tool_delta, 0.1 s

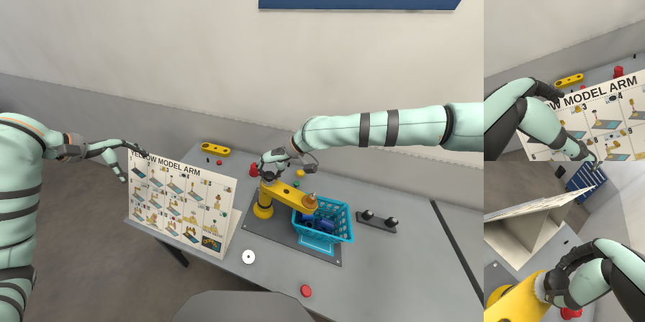R 88 398 344, 0 100 -1, -95 1 33, 29, tips 13 17 104, 20 58 105, 6 59 105. L -297 322 312, 42 91 -5, -11 0 -99, 81, tips 13 10 103, 18 -89 104, 3 -90 105. Base. Head 2 40. Camera 631, 0 70 72, 100 0 0

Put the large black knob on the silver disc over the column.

R500499500501500529485t501522494i499490498m500490496 L500501500i500500500 B500500500
